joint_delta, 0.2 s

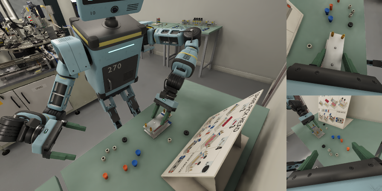R joints 20 35 38 114 -87 96 -46, 410 -406 1011, 52 70 -49, 80 -60 0, 110. L joints 114 19 -115 96 -73 30 -25, 476 -55 913, 2 -62 -79, -100 -2 -1, 54. Torso joints 454. Base. Camera 815 -382 1424, -64 48 -60, 64 76 -9

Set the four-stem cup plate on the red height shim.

L493498497497495495499490 B500500500
